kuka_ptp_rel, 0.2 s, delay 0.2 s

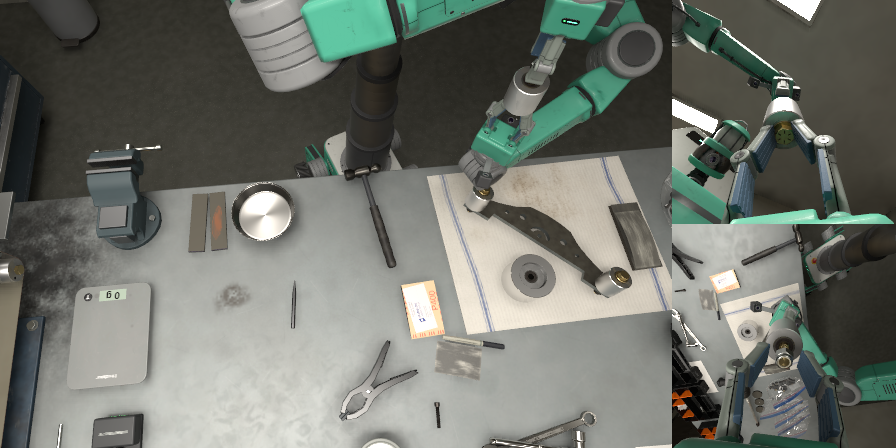R joints 122 12 98 84 120 102 -149, 423 -11 519, 1 6 -100, -74 67 3, 35. L joints 71 10 75 89 70 -104 155, 428 -2 413, 0 -7 100, 87 50 3, 19. Torso joints 487. Base. Camera 685 -434 1010, -31 14 -94, 41 91 0

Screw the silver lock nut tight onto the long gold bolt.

R: GRIP(0.0)
L: GRIP(0.5)
